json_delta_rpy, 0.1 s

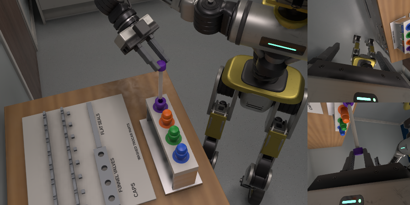R 284 -290 314, 29 80 -53, -94 34 0, 26. L 307 150 382, 0 0 -100, 0 -100 0, 110. Base. Camera 848 -81 910, -57 -23 -79, -37 93 0

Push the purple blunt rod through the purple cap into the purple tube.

{"right": {"position": {"x": 0.0, "y": 0.0, "z": -3.4}, "grip": 0.00}}
